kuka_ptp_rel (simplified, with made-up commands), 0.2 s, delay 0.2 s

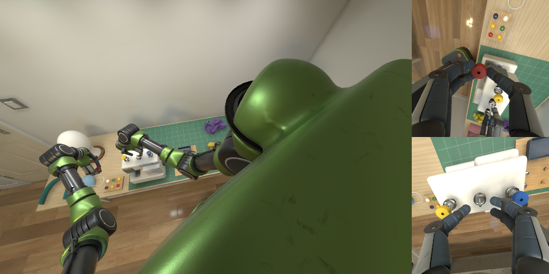R joints -12 22 78 21 -68 145, 642 -64 1053, -1 -2 -100, -71 -70 2, 35, tips 0 -26 145, 12 25 146, -12 25 146. L joints -8 38 61 13 -73 154, 704 123 1090, -17 10 -98, 82 -54 -19, 18, tips 0 18 145, 12 -17 146, -12 -16 145. Torso joints 841. Base. Camera 79 -53 1832, 33 -41 -85, -78 -62 0

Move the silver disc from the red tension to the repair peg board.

R: PTP_REL {A1 -0.02, A2 0.03, A3 -1.97, A4 0.37, A5 1.81, A6 -0.81}
L: GRIP(2.1)
